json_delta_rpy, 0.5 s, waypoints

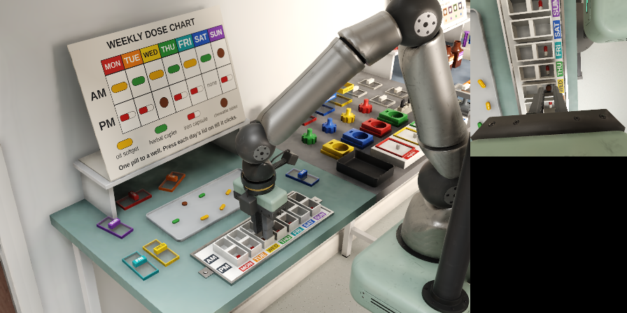R 270 326 890, 0 -12 -99, -100 0 0, 17. Base. Camera -356 1006 1616, 62 -60 -51, -70 -72 -1

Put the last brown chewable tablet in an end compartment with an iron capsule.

{"arm": {"position": {"x": 1.4, "y": 1.4, "z": 12.0}, "rotation": {"roll": 0.0, "pitch": 0.0, "yaw": 0.6}}}
